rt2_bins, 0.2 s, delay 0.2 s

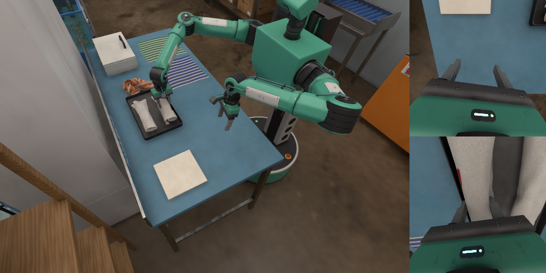R 689 -225 42, 0 -1 -100, 100 0 0, 50. L 528 167 197, 21 0 -98, -18 -98 -3, 79. Base. Camera 909 715 967, -27 -53 -80, -88 47 -1

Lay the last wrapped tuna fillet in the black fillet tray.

0 134 128 125 128 128 128 145 128 128 128 128 128 128 71 128 128 128
